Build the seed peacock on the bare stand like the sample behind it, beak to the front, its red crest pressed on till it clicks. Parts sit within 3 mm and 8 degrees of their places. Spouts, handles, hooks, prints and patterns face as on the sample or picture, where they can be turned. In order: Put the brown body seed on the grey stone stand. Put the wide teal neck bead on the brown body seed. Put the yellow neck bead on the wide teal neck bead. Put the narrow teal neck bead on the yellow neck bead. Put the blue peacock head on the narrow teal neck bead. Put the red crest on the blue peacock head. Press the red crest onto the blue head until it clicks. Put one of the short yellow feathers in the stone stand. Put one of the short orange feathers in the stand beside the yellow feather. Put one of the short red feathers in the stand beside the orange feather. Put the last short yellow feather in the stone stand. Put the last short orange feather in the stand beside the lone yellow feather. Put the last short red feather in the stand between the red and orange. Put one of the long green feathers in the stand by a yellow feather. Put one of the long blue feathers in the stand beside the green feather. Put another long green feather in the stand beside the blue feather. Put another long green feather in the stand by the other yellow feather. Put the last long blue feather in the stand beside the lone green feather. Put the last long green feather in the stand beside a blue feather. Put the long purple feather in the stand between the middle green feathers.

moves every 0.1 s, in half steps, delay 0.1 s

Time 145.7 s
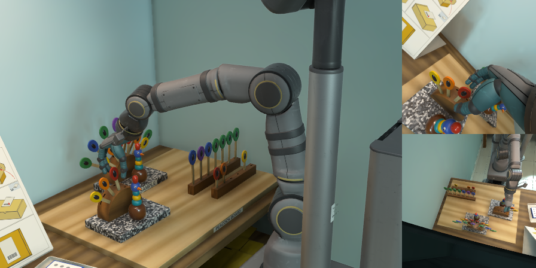C520 R443638561502600498420503560046t512510605i518569606m504569605e534575517

R500484500
R500474502
R501464504
R510460514
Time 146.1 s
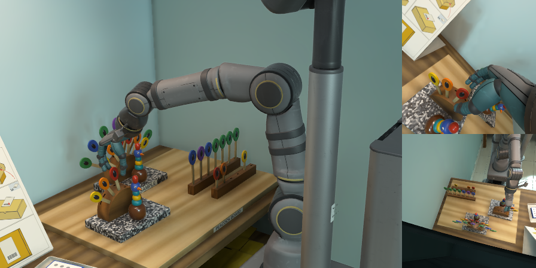C520 R443635561502600498420503560046t512510605i518569606m504569605e535575517

R523462524
R543474541
R561484553500498500500
R581496566
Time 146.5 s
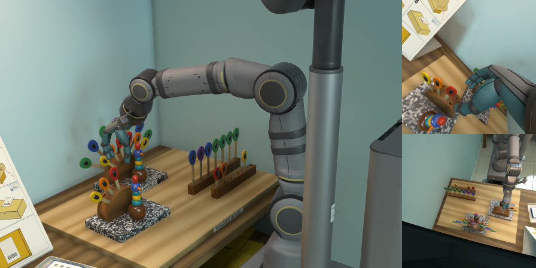C520 R448629566502600499420503560046t513510605i518569606m504569605e539574516

R597504573
R605508574
R607510572500500500500
R609510568
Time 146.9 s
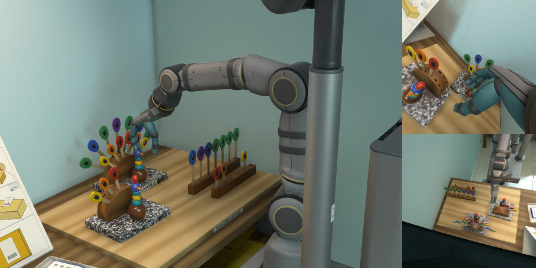C520 R468629581502600499419502559046t513510605i518569606m504569605e547574515

R610510564500500500500
R610510562
R610512562502500500500
R610516564
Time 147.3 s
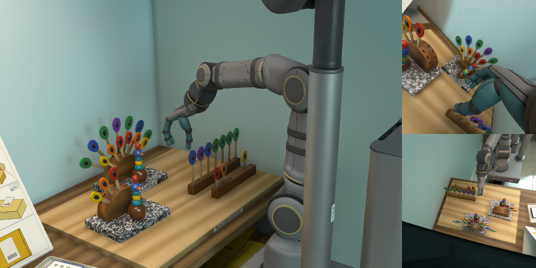C520 R487631590501600499419502559046t513510605i518569606m504569605e552574514

R608518566502498500500
R605522568500498500500
R601524573
R594528578500500500500
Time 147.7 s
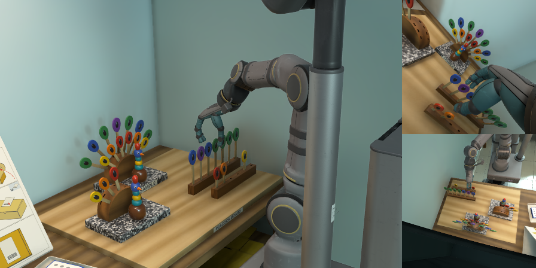C520 R507635602501600499419501559046t513510605i518569606m504569605e550574517

R585534583502500500500
R571536581
R556532575
R536524556
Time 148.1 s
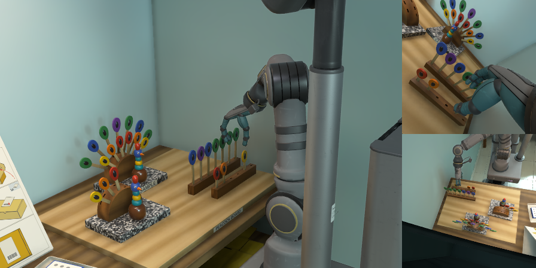C520 R522641617500600500419500559046t513510605i518569606m504569605e537577530

R521518537
R509510520
hold
hold
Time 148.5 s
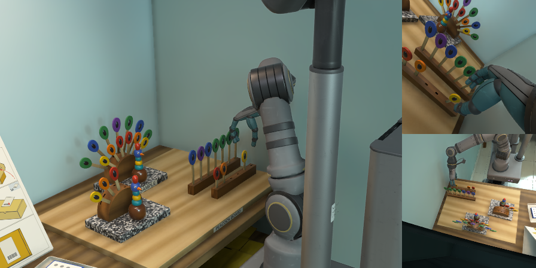C520 R527644623500600500419500559046t513510605i518569606m504569605e534579536

hold
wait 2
R498498498
R496498497
hold
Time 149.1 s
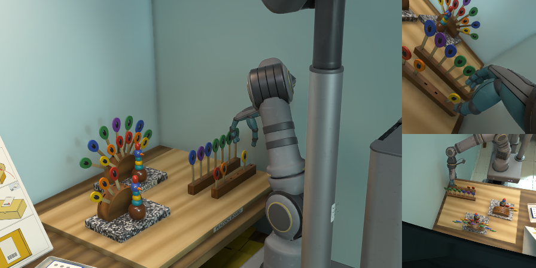C520 R526644623500600500419500559046t513510605i518569606m504569605e534579536

hold
hold
R500506502t500504500i500497500m500497501
R500514502t500509500i500491500m500491501
R500526502t500512500i500488500m500488500
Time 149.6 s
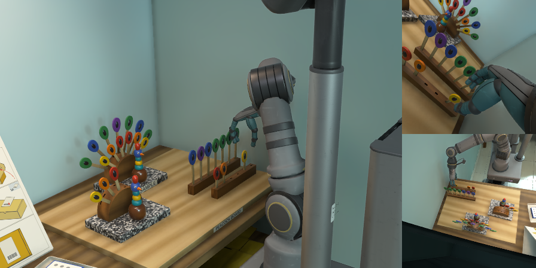C520 R526645623500600500419500559036t513515605i518563606m504564606e534579536

R502536502t500502499i500499499m500499499
R502542502t501507499i499496499m500498499
R500542502t500504500i500496500m500496500e486510516
R500534502t500503500i500496500m500496500
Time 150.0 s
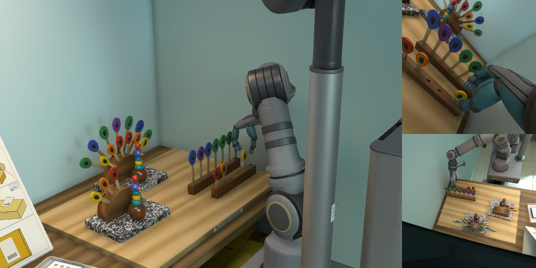C520 R526652623500600500419500559026t513521604i518559605m504560605e533581538

R500524500t500502500i500497500m500495500
R500512500t500503499i500498499m500499499
Rt500501500i500499500m500498500
Rt500502500i500499500m499500500
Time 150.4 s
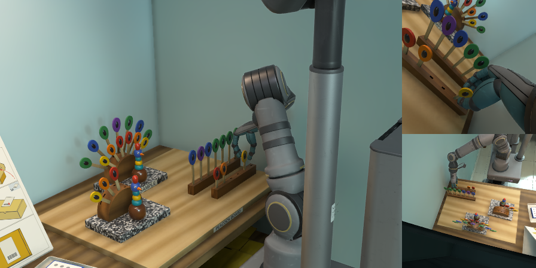C520 R526655623500600500419500559020t513523604i518556605m504556605e532581539

Rt500506499i500497500m500499500
Rt499500500i500500501
Rt500503500i500498500m500497500
Rt500503501i501497500m500496500
Rm500496499
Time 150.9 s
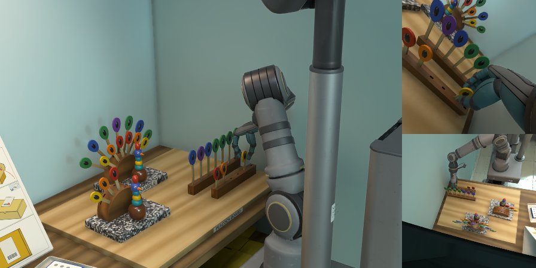C520 R526655623500600500419500559016t513526604i518554605m503554605e531581539

Rt500504500i500496500m500496499
Rt501506499i500496499m500496499
Rt501507499i499496499m500496499
Rt501507499i499495499m500496499
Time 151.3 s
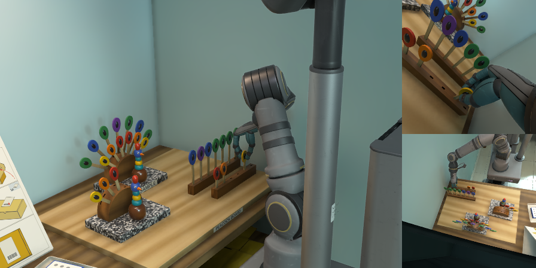C520 R526655623500600500419500559006t513531604i518549605m503550604e531581539

Rt501507498m500496498
Rt500509497i500495498
hold
Rt499509497
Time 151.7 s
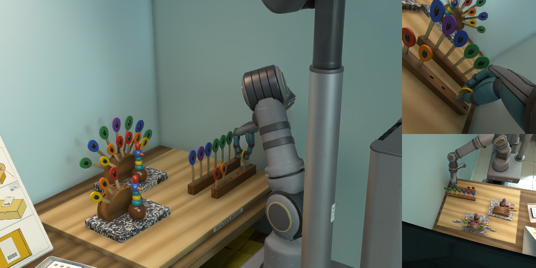C520 R526655623500600500419500559003t513532604i518548605m503548603e532581539

Rt499509497
Rt499510497
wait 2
R498494502
R498488502
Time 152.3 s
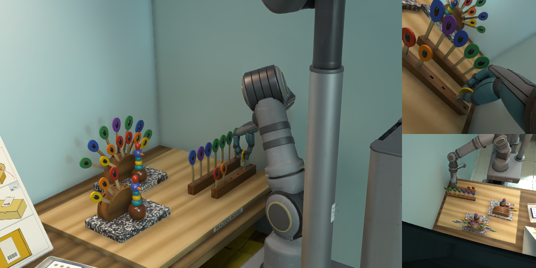C520 R526655623500600500419500559003t513533605i518548604m503549603e532581539

R498476502
R500464502
R498454500
R496446497498500502500
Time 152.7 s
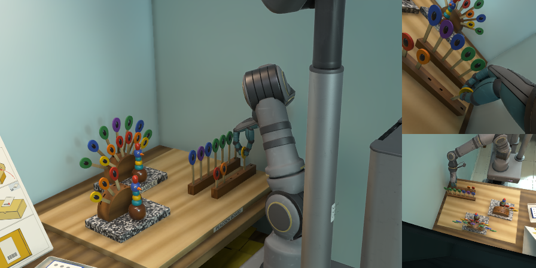C520 R526650624500600500419500559003t513533605i518548604m503549604e533580537

R485442492493500505500
R474440484489500508500
R454440469482500514500
R440440457475502519500
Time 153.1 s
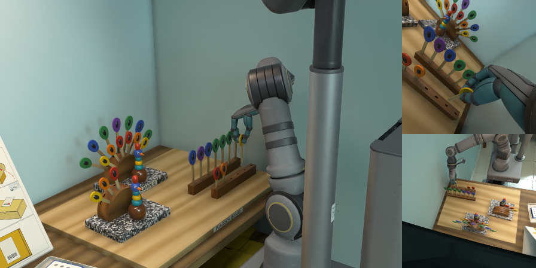C520 R523640621497600495419500559003t513533605i518548604m503549604e534579534

R427446443469502522500
R423452434466502523500
R417464429466502525500
R416476427466502525500
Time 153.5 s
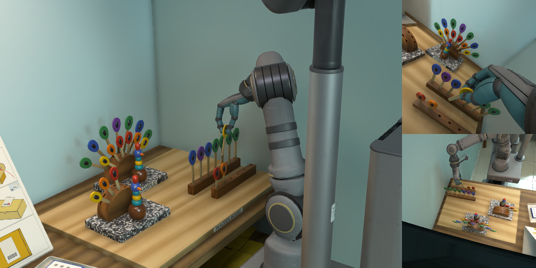C520 R509630610483596477420500560003t513533605i518548604m503549604e536577529

R411490429464502525500
R407504432464502525500
R404520440466502525500
R403532448466502525500
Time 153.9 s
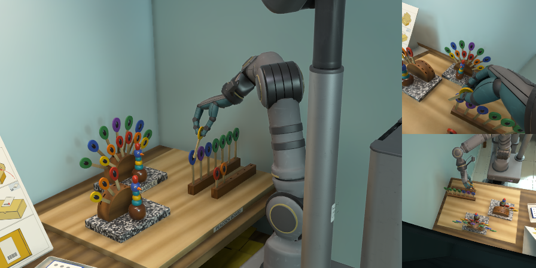C520 R492628597467584457421500561003t513533605i518548604m503549604e537576526

R401544459468502524500
R402552468473502522500
R408554477479502517500e447520521
R421550485486502512500
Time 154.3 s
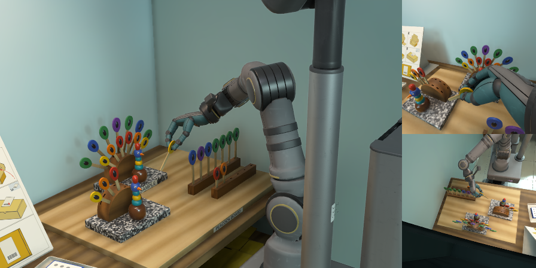C520 R471637588454568442421500562003t513533605i518548604m503549604e530578530

R441538489
R460526494
R480514499
hold
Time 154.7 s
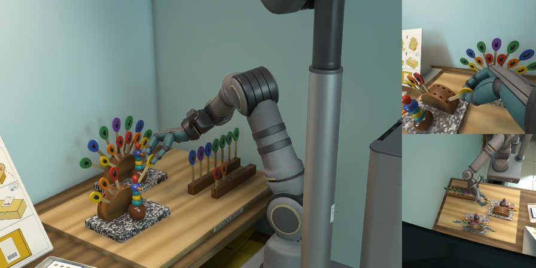C520 R462643587453565440422500562003t513533605i518548604m503549604e524581532

hold
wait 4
R502498500
hold
hold
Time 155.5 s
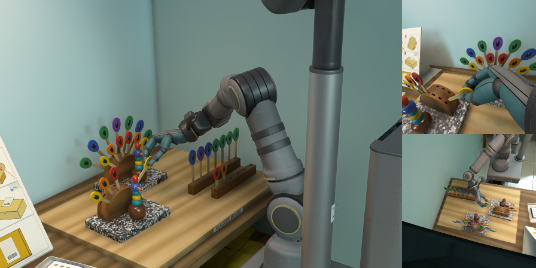C520 R462643587452565440422500562003t513533605i518548604m503549604e524581532

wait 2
R502500498
R503502494500502500500
R503502490502502498500
R503502490
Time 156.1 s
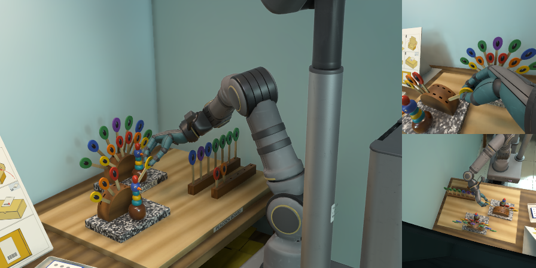C520 R462643586452565441422500563003t513533605i518548604m503549604e525580531

R503504492
R501504496
R496504497
hold
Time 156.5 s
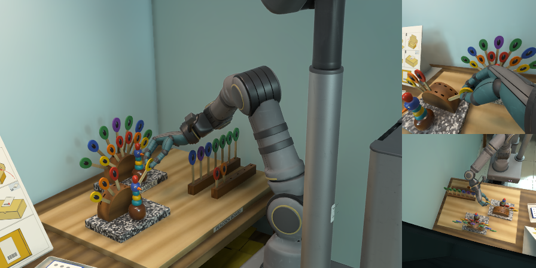C520 R463643585452566441422500563003t513533605i518548604m503549604e526580530

R496504499
hold
R498504500
R498502498
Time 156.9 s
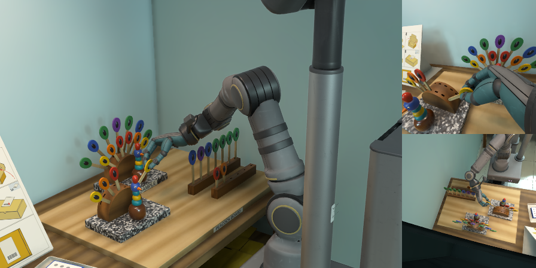C520 R462644584452566441422500563003t513533605i518548604m503549604e526580530

R496504497
R496504497
R497504495
R495504495
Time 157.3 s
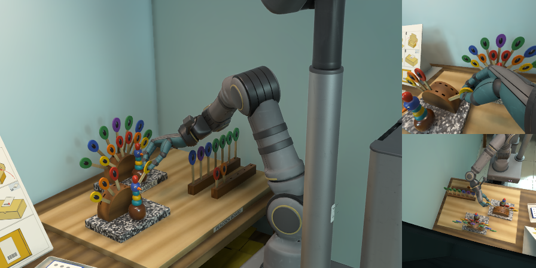C520 R462645584452566441422500563003t513533605i518548604m503549604e526580530

R495506493
R493508495
R493508495
R493508495
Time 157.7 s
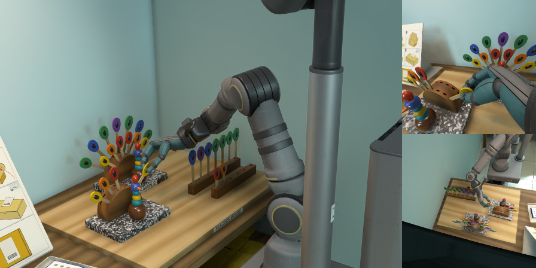C520 R460646582452566441422500563003t513533605i518548604m503549604e525580530

R493508493
R495506493
hold
hold
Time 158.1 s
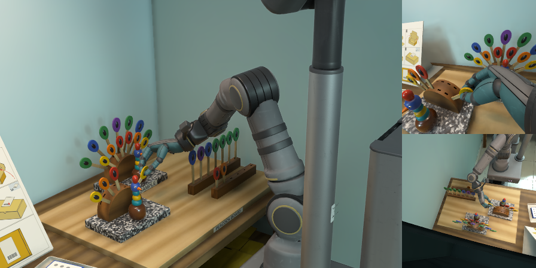C520 R459648581452566441422500563003t512533605i518548604m503549604e525580530

hold
Rt500505498i500498499m500498499
Rt500501500i500499500m500499500
Rt500499500i500501500m500501500
Rt500498500i500502500m500502500
Rt500498500i500503500m500503500
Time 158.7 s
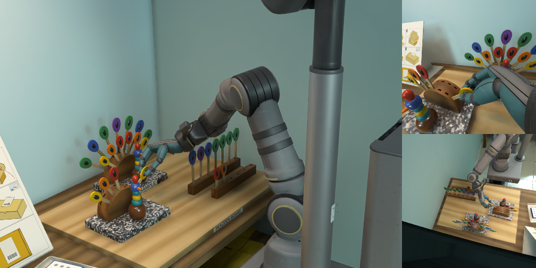C520 R459647581452566441422500563006t513531605i519550605m503550604e525580530

Rt500497500i500503500m500503500
Rt500490500i500508501m500508501
Rt500485500i500514501m500514501
Rt500482499i499517500m500516501
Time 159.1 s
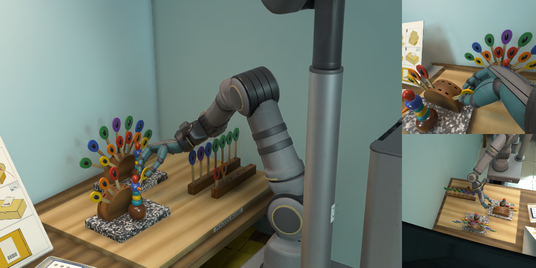C520 R459648581452566441422500563022t513523605i519557605m503558605e525580530

Rt500487500i499512500m500512501
Ri499505500m500505501
Ri500501500m500501500
hold
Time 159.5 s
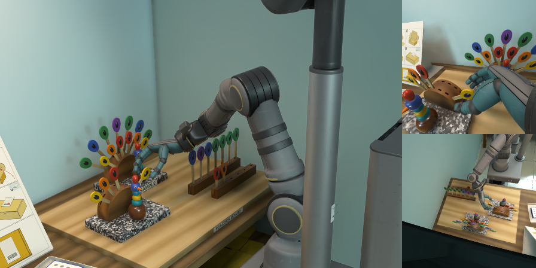C520 R459648581452566441422500563046t512510605i518569605m503569605e525580530

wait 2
R500498502
R502498502
hold
R503498505
R503494507
R508488511
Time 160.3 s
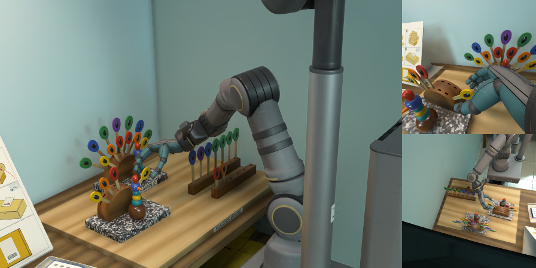C520 R460647582452566442422500563046t512510605i518569605m503569605e525580530

R514480518
R523472524502500500500
R532464529505500497500
R546460529509500493500
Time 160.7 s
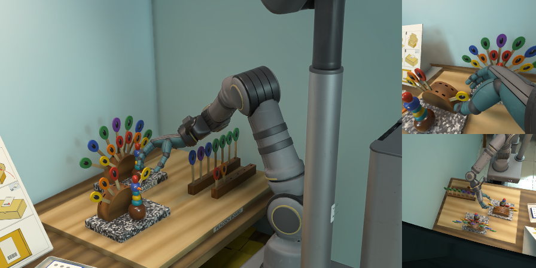C520 R463643585452566442422499563046t512510605i518569605m503569605e527579530

R558458529516500486500
R571458524523498481500
R580460520530498476500
R587468517534496475500
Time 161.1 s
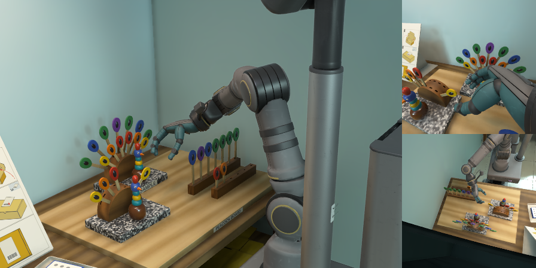C520 R476635590461578452422500562046t512510605i518569605m503569605e534577526

R589476515534496473500
R589486517534496473500
R588496519534496473500
R584510520536496473500
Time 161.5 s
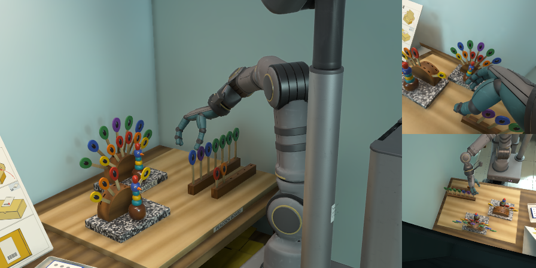C520 R491632593475591468421499561046t512510605i518569605m503569605e546574520

R577526523536496473500
R565538528534498475500
R551544528530498476500
R537542526525498479500
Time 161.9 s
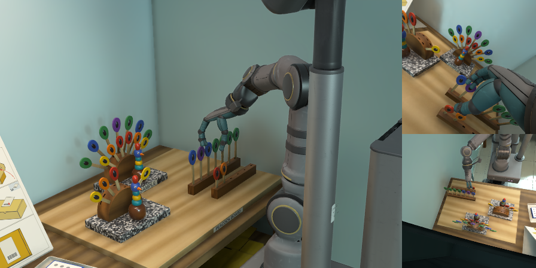C520 R507639599493599491419499559046t512510605i518569605m503569605e552574516

R523534520518498484500
R512524514511498492500
hold
R500504502502500498500
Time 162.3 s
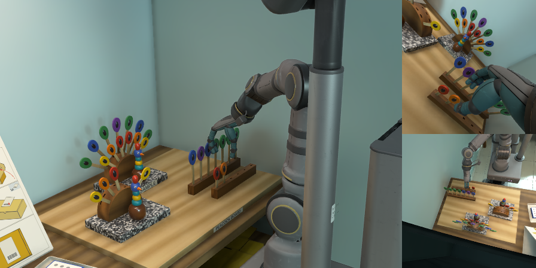C520 R511644602500600500419500558046t512510605i518569605m503569605e551574516

hold
hold
hold
hold
hold
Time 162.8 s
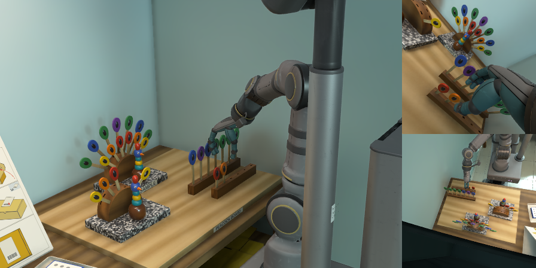C520 R511644601500600500419500558046t512510605i518569605m503569605e552574516

R498500502
hold
R498500502
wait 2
R500506502t500505500i500495500m500495500
R500514502t500511500i500489500m500489500
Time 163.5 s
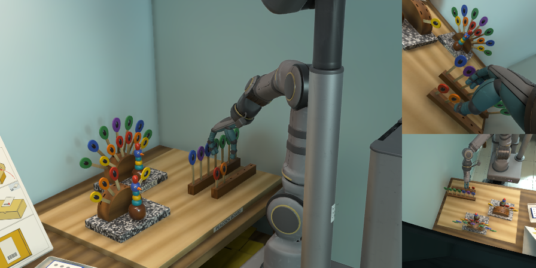C520 R511644602500600500419500558045t512511605i518568605m503568605e551574516

R500526502t500512500i500488500m500488500
R500536502t500503499i500498500m501499500
R500542502t501508498i500496499m501498499
R500542502t500501500i500499500m500499500
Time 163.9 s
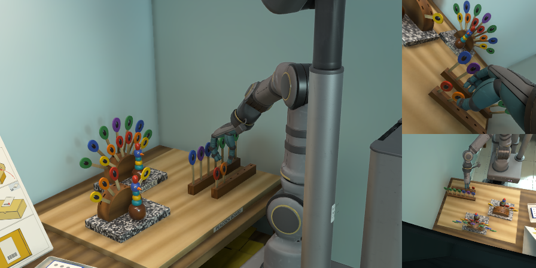C520 R511651602500600500419500558025t513522604i518558605m504560605e549574518

R500534502t500504500i500496500m500497500
R500522502t500506499i500495499m500497500
R500512502t500501500i500499500
Rt500501500i500499500m500499500
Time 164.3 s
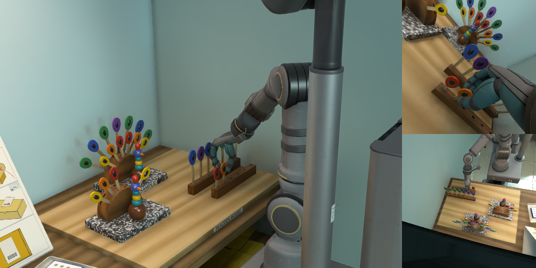C520 R511655602500600500419500558018t513525604i518555605m504556605e546574520

Rt500503500i500498500m500499500
Rt500499500i499500500
Rt500498500i500501500
Rt500503500i500498500m500497500
Rt500503500i501497500m500496499
hold
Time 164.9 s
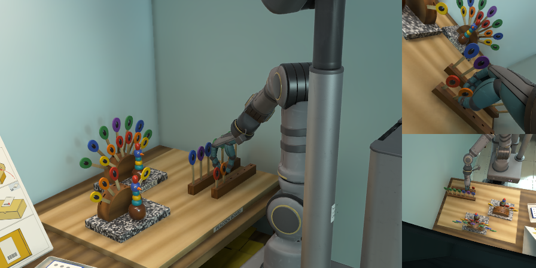C520 R511655602500600500419500558014t513527604i518553605m504554605e546574520

Rt500504500i500497500m500496499
Rt500504500i500497499m500496499
Rt500504500i500496499
Rt500505499i500496499m500496499
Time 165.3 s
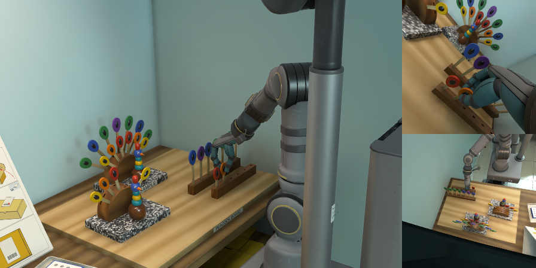C520 R511655602500600500419500558008t513530604i518550604m504550604e546574520

Rt500506499m500496499
Rt500507499
Rt500507498m500496499
Rt500509498i499498500
Rt499509497m500496498
Ri499497499m500495497
Rt499510497i500496499
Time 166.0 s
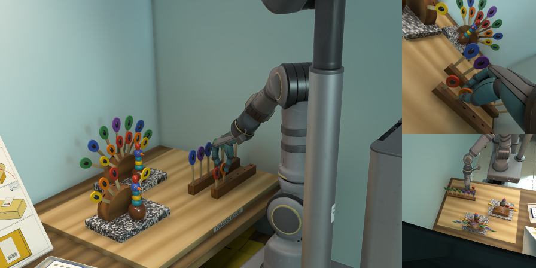C520 R511655602500600500419500558004t512531605i517548605m503547603e546574520

hold
R500494502
R500488502
R500476502
R498466502
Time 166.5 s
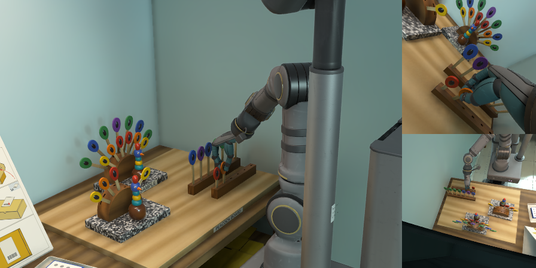C520 R511653602500600500419500558003t512532605i518548605m503547603e547574519

R498454502
R497448504
R489444508
R476444513498500502500
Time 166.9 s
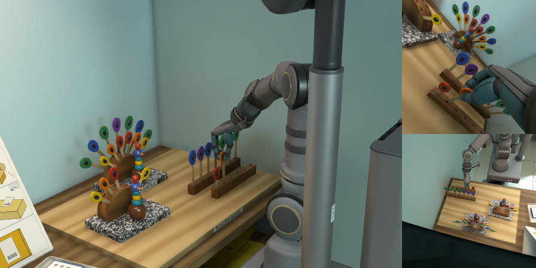C520 R510644603500600500419500558003t512532605i518548605m503547603e550574517

R458444508495500503500
R444448494491502507500
R432456468482502512500
R425466445475504519500
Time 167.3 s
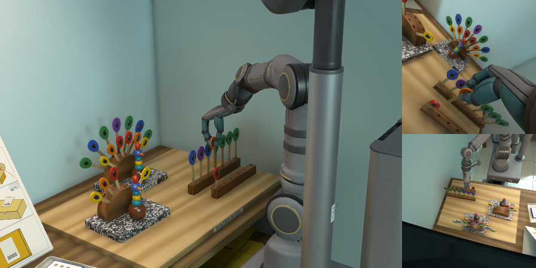C520 R501634601496600494419500559003t512532605i518548605m503547603e549574518

R421476428471504522500
R420484424468504524500
R414494425466502523500
R409500432468502524500
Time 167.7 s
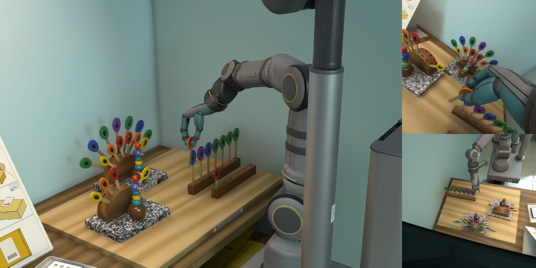C520 R485631587482595476421500561003t512532605i518548605m503547603e550574516

R401510447473504522500
R396514463477504519500
R400518479484502512500
R412518493491500507500
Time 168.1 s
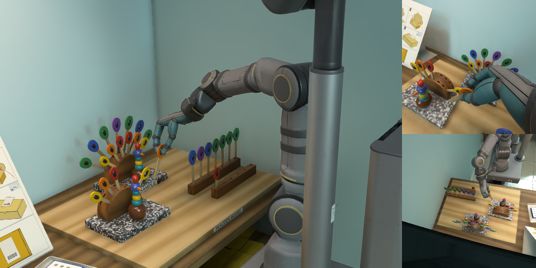C520 R464633579470587462422500562003t512532605i518548605m503547603e543574519

R435516503
R455510506
R477506505
R492502503
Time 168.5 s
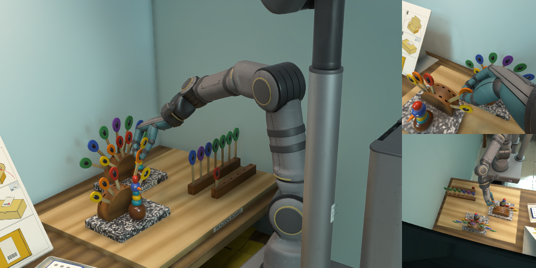C520 R456635579469587461421500562003t512532605i518548605m503547603e536575522

hold
hold
hold
hold
R502498502
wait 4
R502502498499500504500
